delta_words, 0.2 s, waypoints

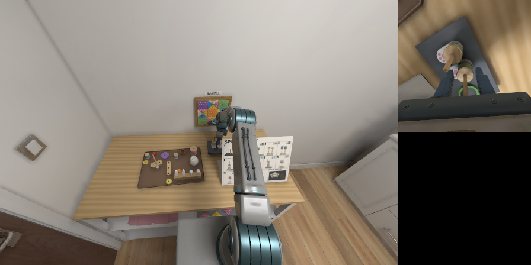R 153 785 714, 0 100 -1, 36 1 93, 41. Base. Camera 1616, 0 70 72, 100 0 0

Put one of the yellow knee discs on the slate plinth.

R up 22 away 1 B500500500
